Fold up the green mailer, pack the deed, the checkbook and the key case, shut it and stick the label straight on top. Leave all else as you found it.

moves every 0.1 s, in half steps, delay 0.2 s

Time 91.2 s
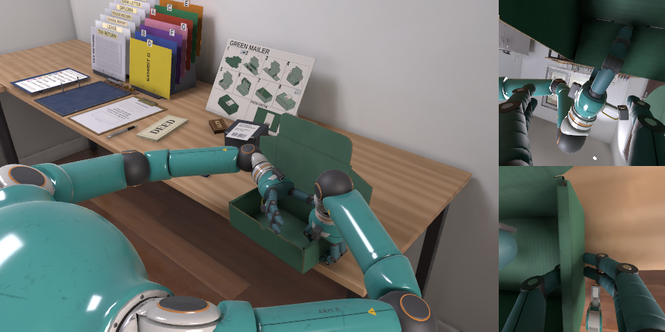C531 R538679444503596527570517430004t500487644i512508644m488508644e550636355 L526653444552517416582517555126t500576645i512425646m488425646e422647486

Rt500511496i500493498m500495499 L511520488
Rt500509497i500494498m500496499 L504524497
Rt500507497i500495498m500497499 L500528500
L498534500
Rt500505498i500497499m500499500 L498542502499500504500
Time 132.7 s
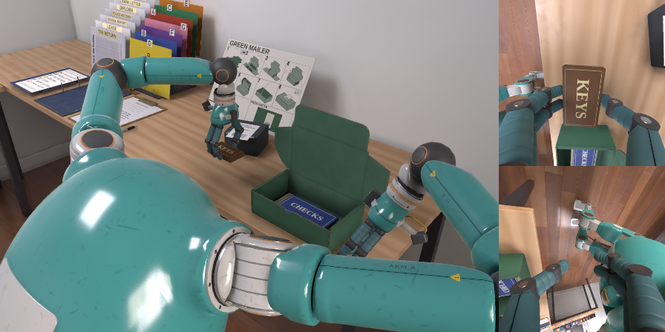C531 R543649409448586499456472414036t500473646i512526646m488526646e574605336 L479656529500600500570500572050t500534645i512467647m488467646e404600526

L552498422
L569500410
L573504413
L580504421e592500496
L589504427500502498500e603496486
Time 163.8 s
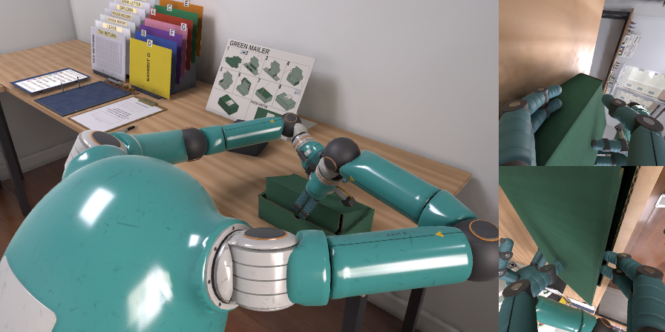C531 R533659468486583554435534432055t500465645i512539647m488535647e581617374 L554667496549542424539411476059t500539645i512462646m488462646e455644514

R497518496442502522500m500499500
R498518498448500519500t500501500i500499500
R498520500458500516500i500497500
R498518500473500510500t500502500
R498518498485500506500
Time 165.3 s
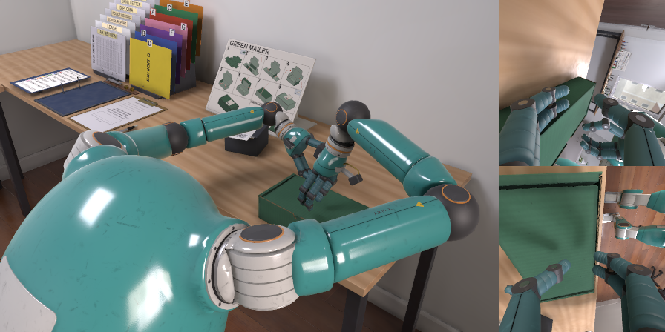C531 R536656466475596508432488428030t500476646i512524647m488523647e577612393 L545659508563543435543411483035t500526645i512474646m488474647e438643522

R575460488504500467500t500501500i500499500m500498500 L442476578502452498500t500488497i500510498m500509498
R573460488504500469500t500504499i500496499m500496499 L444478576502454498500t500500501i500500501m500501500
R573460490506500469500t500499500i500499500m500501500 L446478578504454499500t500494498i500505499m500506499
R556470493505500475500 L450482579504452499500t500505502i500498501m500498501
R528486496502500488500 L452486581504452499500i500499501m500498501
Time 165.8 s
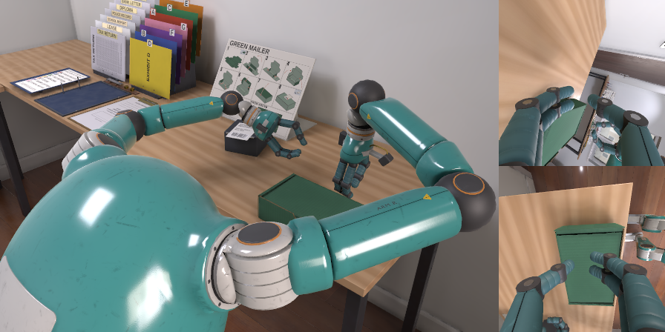C531 R557645463503599513431511429021t500481645i512520646m488518647e578603386 L530652530585543470546411500019t500517643i512481645m488481645e409636527

L452488581504452499500
R500500500 L453486583504452499500
L454488581504452497500
L455488583504452497500
L453490583502452498500
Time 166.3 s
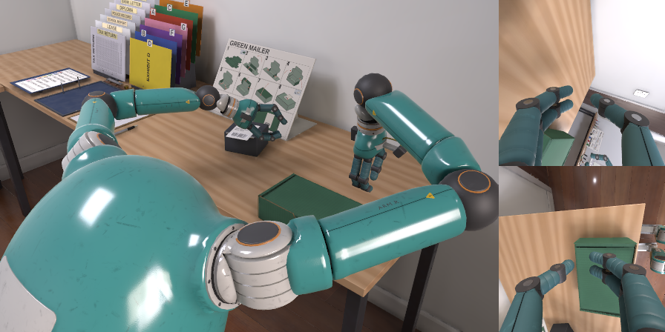C531 R565641462514598515433521429022t500480645i512519646m488519647e578601384 L517648552589544511542411516025t500522645i512479647m488480646e393622526

L448496582502452500500e483504494
L444506576504450499500e483512494
L437512569506450497500e485522494
L448514551504460497500e489520495
L473506526
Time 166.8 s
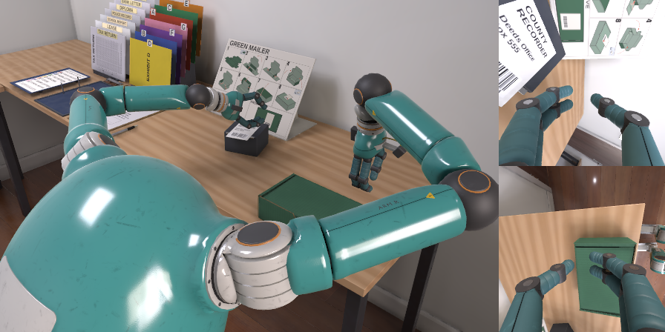C531 R565641462514598515433521429022t500480645i512519646m488519647e578601384 L503647574576542549531409529025t500522645i512479647m488479646e387620524

L495502505500494500500
hold
hold
B499498501
B497494505
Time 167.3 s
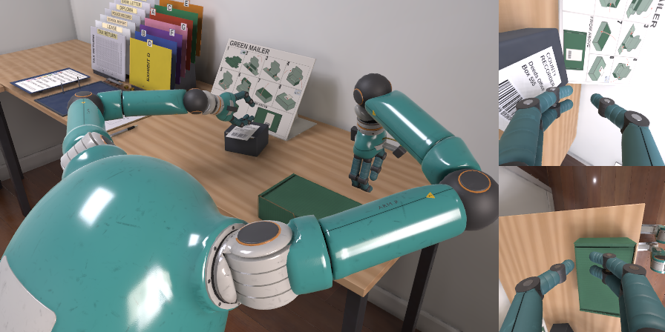C531 R565641462514598515433521429022t500480645i512519646m488519647e578601384 L496649581567540563524409533025t500522645i512479647m488479646e386622523

B493488510
B489481516
B486474520
B484470524
B483467527
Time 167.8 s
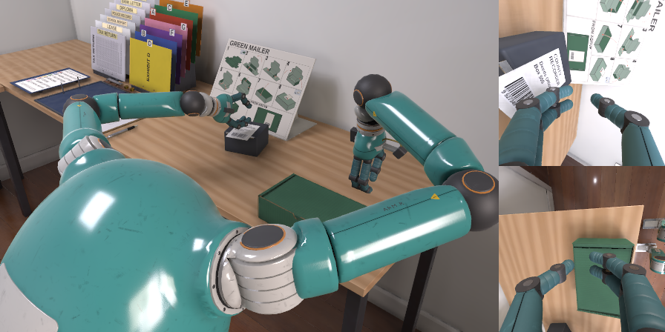C531 R564641461514598515435520427022t500480645i512519646m488519647e580601383 L492649578565540564523409534025t500522645i512479647m488479646e384622517

B482465528
B481464528
B481465528
B483468526
B485472523
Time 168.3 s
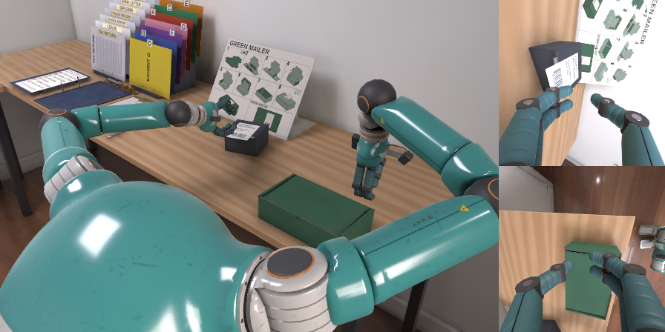C531 R564641453512598517442520421022t500480645i512519646m488519647e586601377 L481649563558540570520409536025t500522645i512479647m488479646e378622492

B488477519
B491483514
B494489509
hold
hold
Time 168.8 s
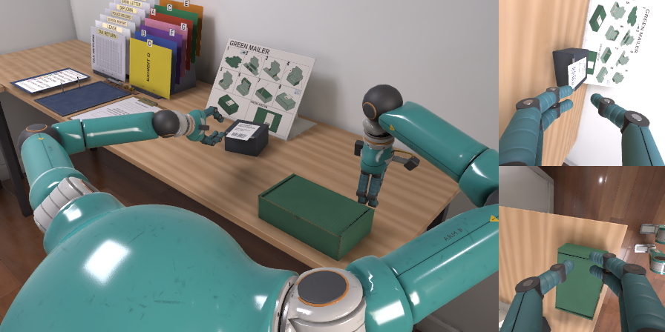C531 R564641447511598518448521417022t500480645i512519646m488519647e592601374 L472648550553540575517409537025t500522645i512479647m488479646e376622471

hold
L509520509 B500499500
L520538515500498500500
L525548519
L523548521
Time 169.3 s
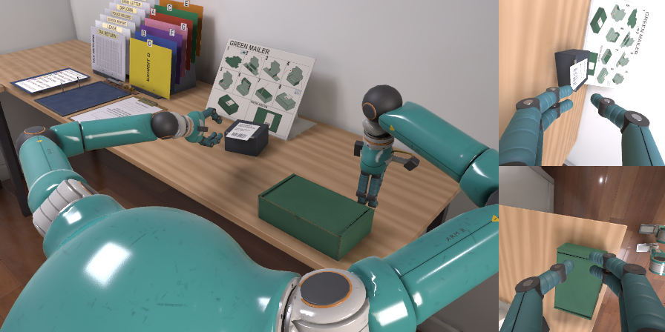C531 R563641447511598518449521416022t500480645i512519646m488519647e593601374 L472650550552540575517409537025t500522645i512479647m488479646e376623470

L524544525
L528536527500498500500
L531528534
L530520540500498500500e547518516
L526512547e547508516
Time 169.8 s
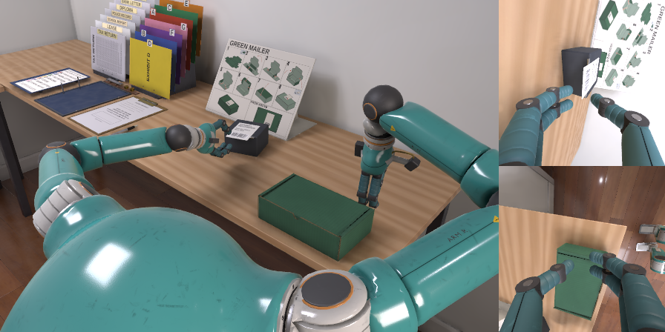C531 R564641447511598518449521416022t500480645i512519646m488519647e593601373 L479662556551540576516409538025t500522645i512479647m488479646e385635473

L520506546500498500500e545502516
L512504529
hold
hold
hold
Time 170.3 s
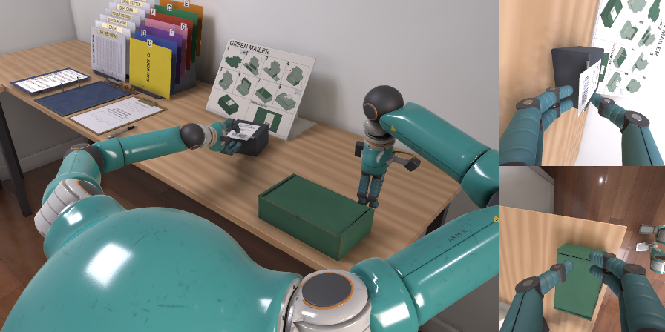C531 R564641447511598518449520416022t500480645i512519646m488519647e593601373 L485665567550540576515409538025t500522645i512479647m488479646e396637477

hold
hold
L498500500
hold
hold
hold
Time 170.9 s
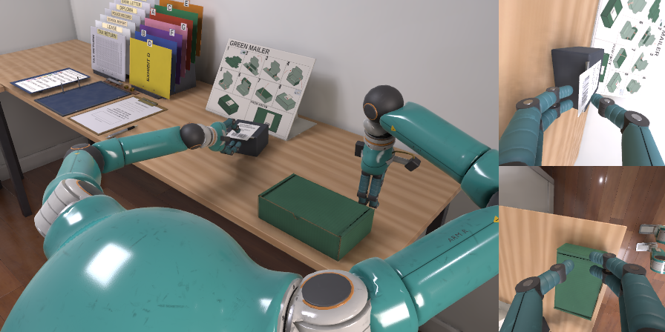C531 R564641447511598518449521416022t500480645i512519646m488519647e593601373 L485665567550540577515409538025t500522645i512479647m488479646e396637477

L498498502t500495500i500505500m500504500
L499496504
L501494504t500495500i500505500m500504500
L501496504t500495500i500505500m500504500
L500498502t500495500i500505500m500504500
Lt500495500i500505500m500504500
Lt500495500i500506500m500504500
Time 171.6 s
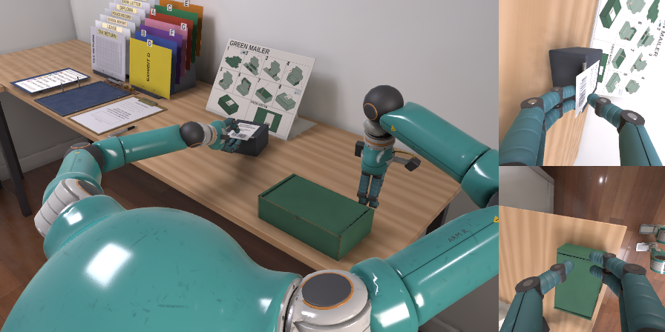C531 R564641447511598518449521416022t500480645i512519646m488519647e593601373 L485664567550540577515409538016t500517645i512484647m488483646e396637477

Lt500495500i500506500m500504500
Lt500495500i500506500m500504500
Lt500496500i500505500m500504500
Lt500499500i500501499m500505500
Li500501499m500505500
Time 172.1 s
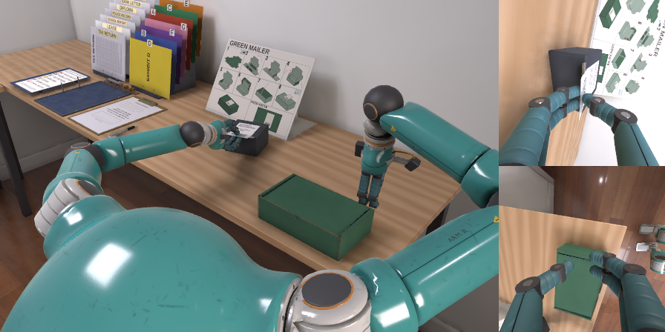C531 R564641447511598518449521416022t500480645i512519646m488519647e593601373 L485664567550540577515409538000t500508646i512492647m488490646e396637477

Lt500498499i500503499m500501500
Lt500494498i500505499m500501499
Lt500490496i500507498m500504498
R500498514 L495482491500502500500t500490495i500508496m500505497
R501494538 L488448471500504500500i500509496m500506497
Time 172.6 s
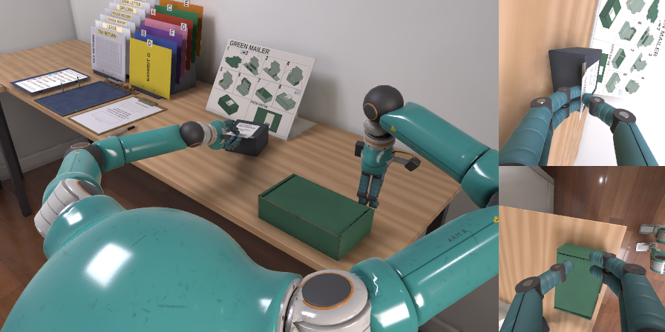C531 R564641447511598518449521416022t500480645i512519646m488519647e593601373 L485664567550540577515409538000t500508646i512493647m488492647e396637477

R502490556 L481428450498508502500m500506497
R502488560 L480426438498508502500
R504490562 L493440430498508500500
R504490562 L514458421496510501500e468462488
R500492561 L532474419496510501500e487478496
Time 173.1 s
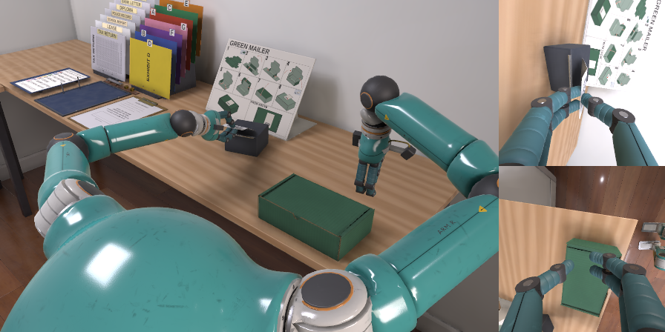C531 R564639456510598517449520416022t500480645i512519646m488519647e588600382 L482653560552541575518409538000t500506645i512494647m488492646e387628475

R496492561 L546488419498508500500e502496502
R490492562 L554498420498508502500
R482494559 L556500422498510502500
R471498554 L556500422498510500500
R462500547 L554498422498508500500
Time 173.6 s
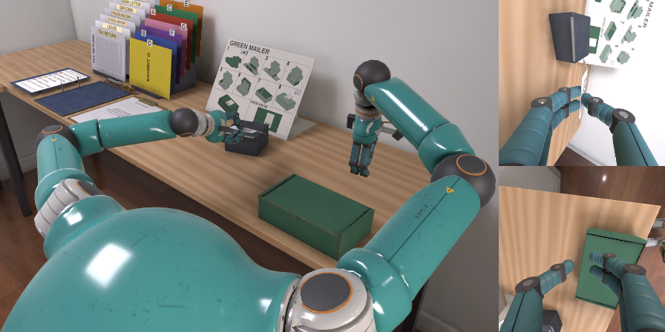C531 R564636474510598517449520416022t500480645i512519646m488519647e578599395 L490645536558544569522410538000t500506645i512494647m488492646e385624474

R456502544 L554500422498508500500e538514513
R453504541 L556500422498508500500
R453504541 L556500422498510500500
R453504541 L556502420496510503500t500492497i500509496
R464502531 L554500422496508503500e560518512
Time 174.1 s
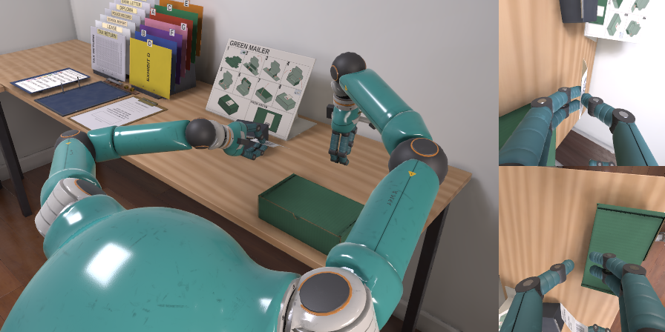C531 R553636487510598517449520416022t500480645i512519646m488519647e564598406 L505645515563545563526411538000t500506645i512494647m488492646e394629478

R482500515 L554500422498508500500e564512512
L556500422498508500500
R502500500 L556500420498508502500
L556498422498508500500
L554500422498510500500
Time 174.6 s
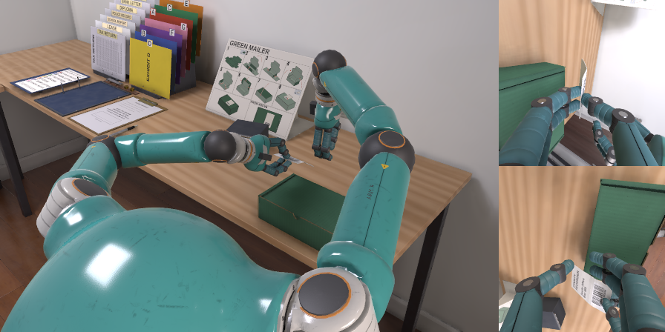C531 R546637493511598518449520416022t500480645i512519646m488519647e554598412 L520646494567547557530412538000t500506645i512494647m488492646e411634481

L554500422498510500500e576506494
L556500420498508502500e582502491
L542502438498506502500
L520502469
hold
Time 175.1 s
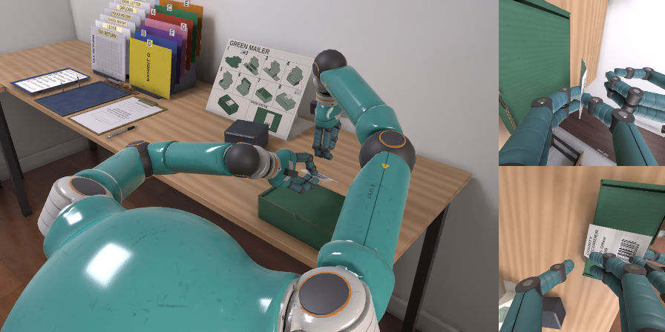C531 R546637493511598518449521416022t500480645i512519646m488519647e554598412 L533645475571549552533413536000t500506645i512494647m488492646e432637480

L500500502
hold
hold
hold
R498498500 L500500500
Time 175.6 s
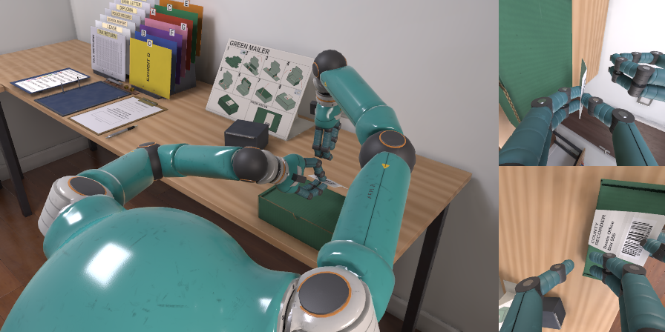C531 R546637493510598518449521416022t500480645i512519646m488519647e554598412 L537646469571549550535413536000t500506645i512494647m488492646e436638479

hold
Lt500493497i500510495
hold
hold
R498512498 L496510499
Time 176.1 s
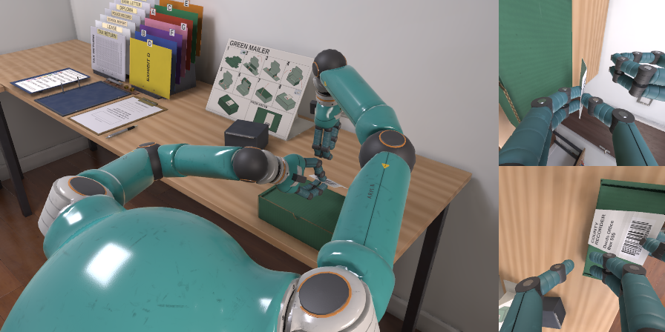C531 R546636493510598518449521417022t500480645i512519646m488519647e554598412 L537646469571549550535414536000t500506645i512494647m488492646e436638479

R497524496 L489522495
R499528494 L487528496498500500500
R499526494 L487526496496500503500
R499526494 L489526495493500507500
R499526494 L489526495489500512500
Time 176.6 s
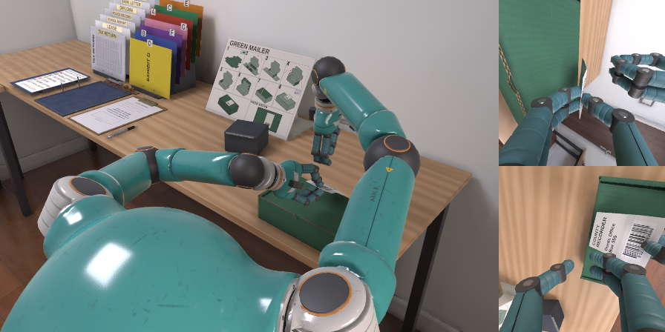C531 R546641492511598518449521416022t500480645i512519646m488519647e556600411 L535650468571550549535414537000t500506645i512494647m488492646e434640479

R499526494 L492528497486500514500
R497528494 L494528497486500514500
R497526496 L495526495486500514500
R497524496 L495524495487500512500
R499516496 L497516496493500507500
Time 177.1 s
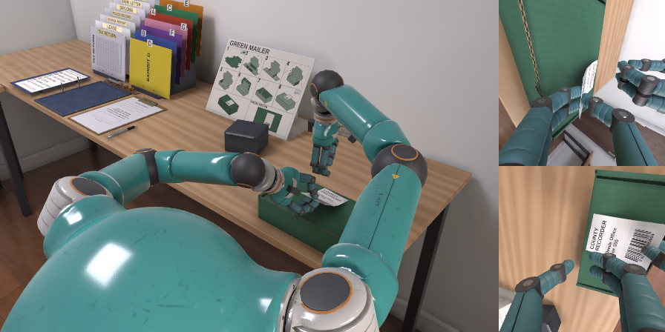C531 R545648491511598518449521416022t500480645i512519646m488519647e560604410 L533658467565562543544423546000t500506645i512494647m488492646e433641478

hold
hold
hold
R506514483491512507500 L500500500500498500500e501490504
R509528464483524512500 L498500498500496500500e502494502
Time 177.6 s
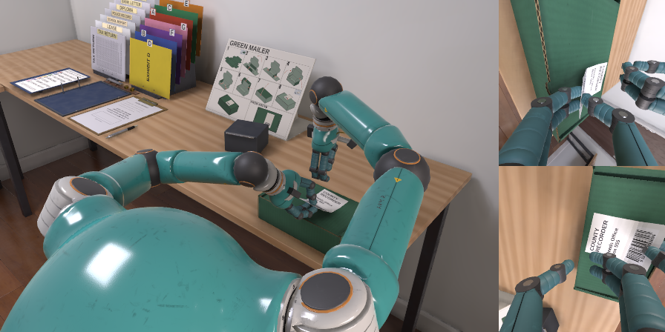C531 R545651490511598518449521416022t500480645i512519646m488519647e561606410 L532660466562567540547427549000t500506645i512494647m488492646e434642478

R510534456480530515500 L497500496500496500500
R509534458480528515500 L497498496500496500500
R504534473487516510500
R500532488 L500500500
R499530492
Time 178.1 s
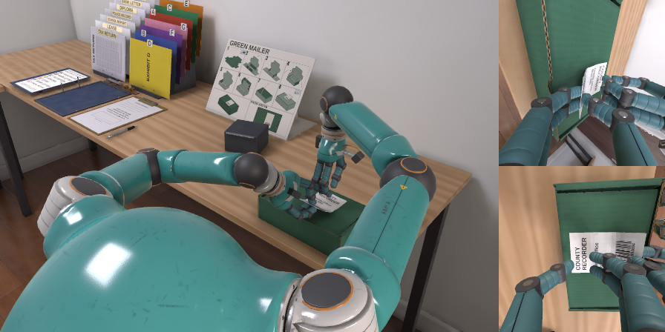C531 R547658481502600502431503427022t500480645i512519646m488519647e564609408 L532660465561567542546427551000t500506645i512494647m488492646e435641478

R501530494
R501526496
R502530498i500501501
Rt500502500i500500501m500500501
Rt500505499i500498500m500497500
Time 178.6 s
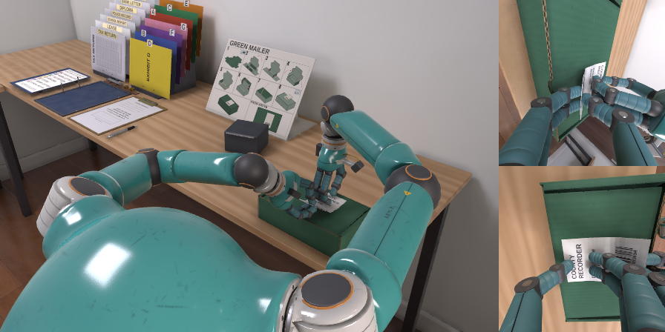C531 R546662480501600503431503428022t500479645i512518645m488518646e566612407 L532660465561567542545427551000t500506646i512494647m488493646e435641478

Rt500509498i500495499m500494499
Rt500510497i500494499m500494498
R499528496496500501500t500508498i500496499m500497499 Lt500495498i500508497m500505498
Rt500504500i500499500 L500496502t500498499i500503499m500502499
Rt500499502i500502502m500502502 L503494504t500501500i500499500m500499500
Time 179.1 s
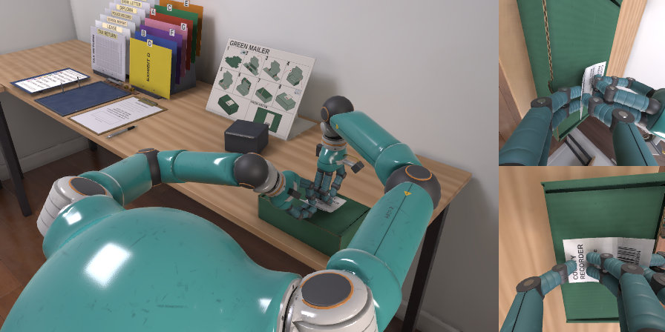C531 R547663480502600503431503428010t500486643i512513644m488513644e566613407 L532660465561567542545427551000t500506646i512494647m488493646e435641478

Rt500497502i500503502m500504502 L503494504t500502500i500498500m500498500
Rt500496502i500504502 L503494504t500503500i500497500m500496500
Rt500495502m500505502 L500496500t500504500i500496500m500495500
Ri500505502 L495498495t500508500i500493499m500491500
Rm500506502 L493498491t500506500i500494499m500492500
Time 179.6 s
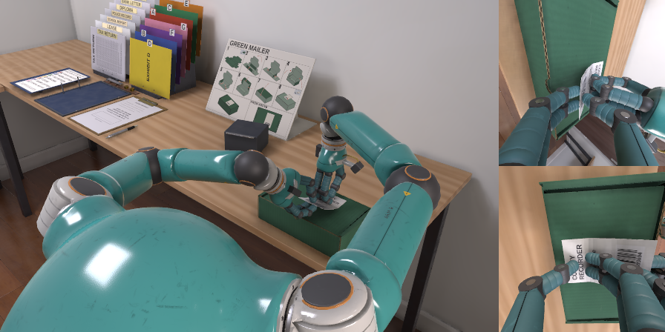C531 R547663480502600503431503428008t500487642i512513644m488512644e566613407 L532659466561567542545427551002t500509646i512491647m488490646e435640478

Rt500494503 L490498489i500495499m500493499
L488498485m500495499
L488496485i500500499
Ri500503502 L485496482i500502500m500497499
Rt500493503 L484496484498500500500m500503500
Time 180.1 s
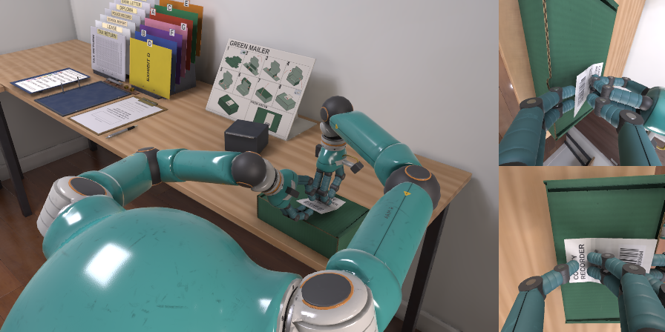C531 R546663479501600502431502428011t500487642i512516644m488515644e566613407 L530659464561567543545427551016t500516646i512483646m488481647e435641478

Rm500504502 L491500491m500505500
hold
hold
hold
hold
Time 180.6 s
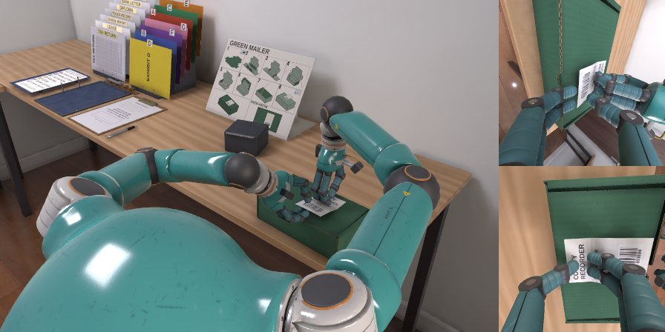C531 R546663479501600502431502428011t500487642i512515644m488514644e566613407 L527658461561567542545427551014t500516646i512485646m488484646e434641478

hold
hold
L503502504
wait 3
R504506501496502501500 L486494530500510500500t500509500i500492500m500492500
R500490502496502503500t500491503i500505502m500506502 L466486559500520500500t500513500i500487500m500487500
R476488505498502502500t500491503i500505502m500506502 L445478568500524500500
R455494508t500494501i500504501m500504501 L435474559500524500500e376456505
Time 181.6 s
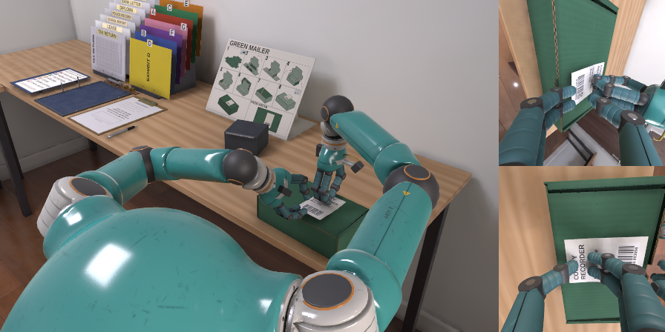C531 R547663479501600500430501429015t500485644i512517646m488517646e566613407 L525657465563567539548427549022t500520646i512481646m488481646e431640479

R462514505 L431474554500524500500
R486530502 L432476551500524500500
R500528500m500501500 L437476557500524502500
R500528500 L444476562500524502500
R500512500 L448478565500524500500
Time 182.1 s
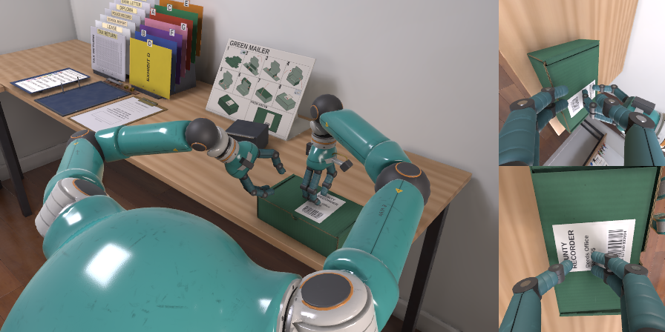C531 R540663481501600502430501429026t500478644i512521646m488521647e563612409 L508650479570567525557427537039t500529646i512472647m488472647e399629479

R505494495 L452478563500522500500
R529490474t500498502m500501500 L471486538500514500500
R550494453t500499501 L489494512
R539514460
R514530484t500501500
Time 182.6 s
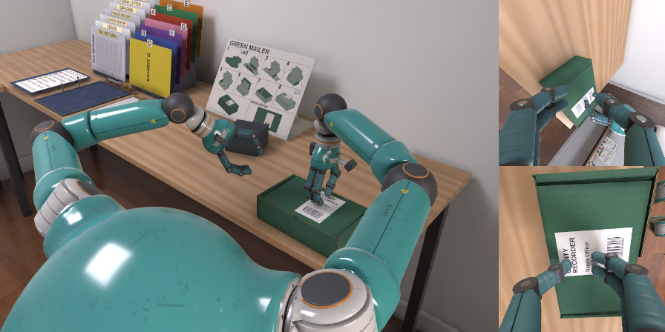C531 R544661477500600500430501429029t500476646i512522647m488522647e565612408 L497644493573567512562427527040t500529646i512472647m488472647e383620473

R500530498
hold
R500512498
R495494495
R472490471
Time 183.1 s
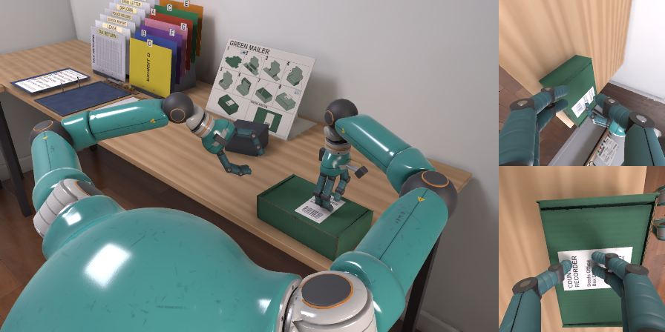C531 R547663474501600502430502429028t500477645i512522647m488522646e572613403 L497644492573567513563427527040t500529646i512472647m488472647e383620473

R451494452
R462514461
R488530485
R500528500
hold
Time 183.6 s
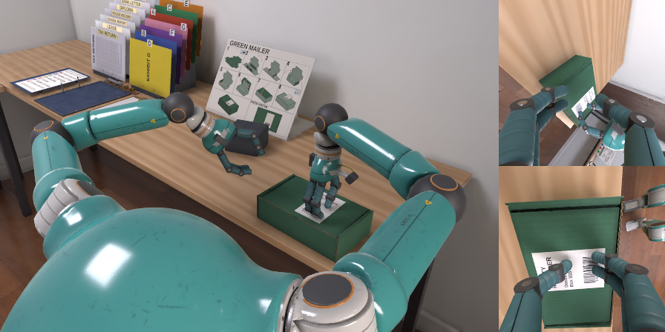C531 R540663466501600501430501429028t500477646i512522647m488522646e575613401 L497644492573567513563427527040t500529646i512472647m488472647e383620473

R498508500t500498501
R495492505
R471488528
R452494547
R460514536
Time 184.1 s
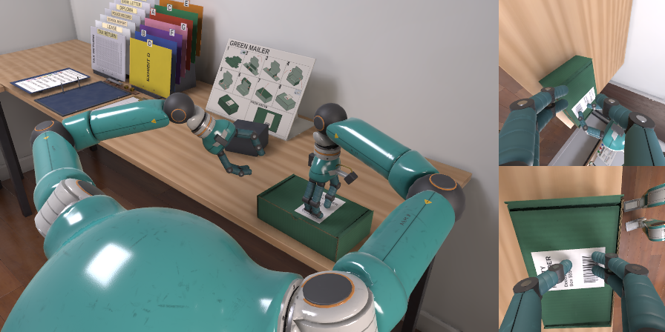C531 R540662467500600501430501429029t500477646i512522647m488522646e574613401 L497644492573567513563427527040t500529646i512472647m488472647e383620473

R486528516
R500528502
R500528498t500499501
R500528498t500498501
hold
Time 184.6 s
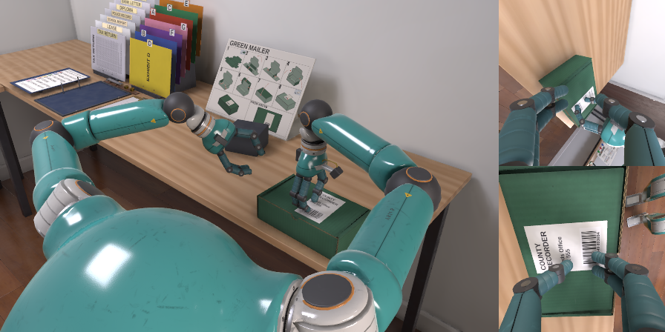C531 R533663474501600502430502429027t500478645i512522646m488522646e567613407 L497644492573567513563427527040t500529646i512472647m488472647e383620473

hold
Rt500498502
Rt500500501i500499500m500499500
Rt500503499i500496499m500496499
Rt500505499i500495499m500495499
Ri500495499m500495499 L501500504
Rt500506499i500495499m500496499
hold
R497526496t500504500i500498500 L500502502
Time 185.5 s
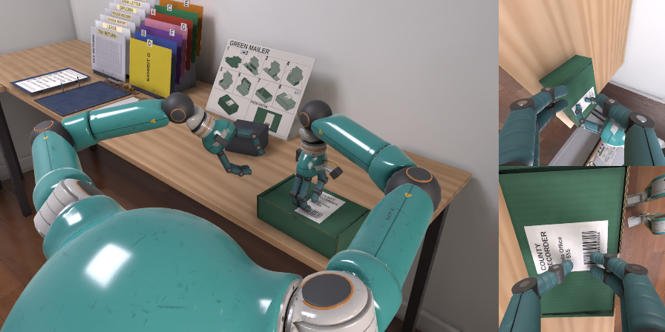C531 R533663474501600502430502429024t500479644i512520645m488519646e567613407 L497644492573567513563427527040t500529646i512472647m488472647e383620473

Ri500500501m500500501
R499506494t500502501i500501501m500501501
R501470490t500498501i500505501m500505501
R513442474t500492502i500510501m500510501
R530438450t500490502i500510501m500510501
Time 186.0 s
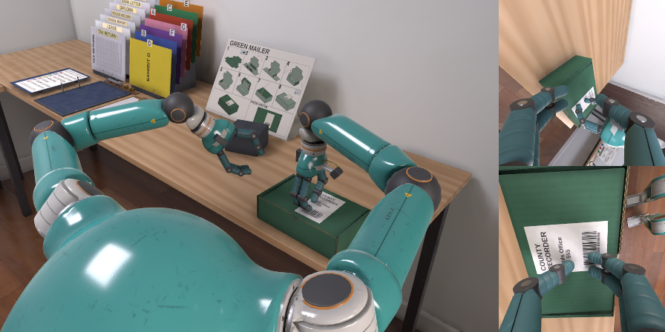C531 R534663474501600501430502429019t500480643i512517645m488517645e567613407 L497644492573567513563427527040t500529646i512472647m488472647e382620473

R543456432t500493501
R546470425
R546476423
R546478423
R546476423
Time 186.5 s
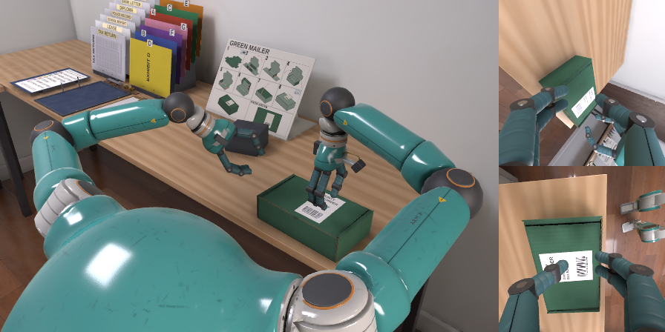C531 R542650458500600501430501429039t500471645i512527646m488527647e578608397 L497644493573567513563427527040t500529646i512472647m488472647e382620473

R548476423
R548476423
R546478423e536482421
R536482441
R516492472
